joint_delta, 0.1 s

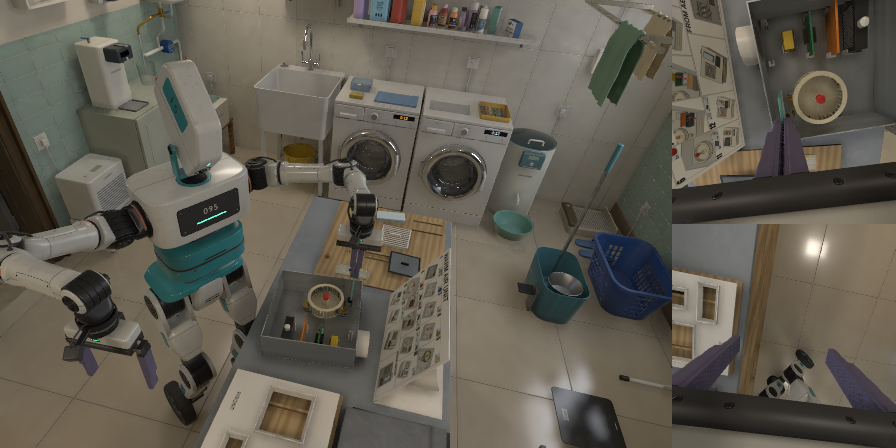R joints 142 58 -129 86 -66 100 -104, 449 -409 270, 0 -1 -100, -82 -58 0, 128. L joints 101 41 -84 80 -84 105 -12, 523 255 204, -1 0 -100, -80 -60 1, 3. Torso joints 363. Base. Camera 1095 -477 1105, -53 58 -61, 70 71 7

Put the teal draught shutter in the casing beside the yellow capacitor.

R500500500500500500499500 L499397493382481489487497 B500500500
